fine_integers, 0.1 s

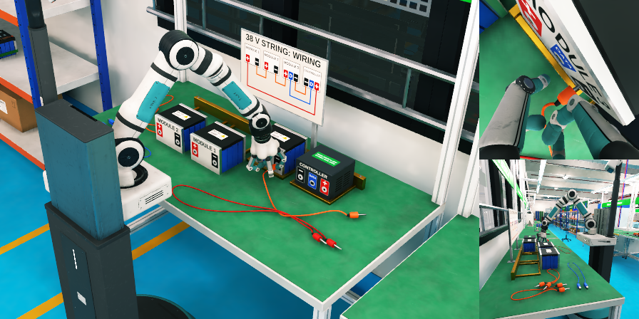R 585 -151 50, 27 0 -96, -2 -100 -1, 50, tips 0 -37 153, -18 6 96, 22 21 144, -20 26 144, -26 -8 108. Base. Camera -928 -1485 1394, 60 59 -54, 70 -71 1
58475,-15124,5002,-31065,254,-4197,5007,0,-3656,15255,-1808,605,9623,2171,2085,14374,-1999,2555,14378,-2558,-805,10837,0,0,0

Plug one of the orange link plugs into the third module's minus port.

57672,-15359,5014,-31173,-132,-3931,5073,0,-3453,15156,-1993,596,9387,2376,2034,14297,-2054,2576,14369,-2631,-807,10869,-27,6,-5
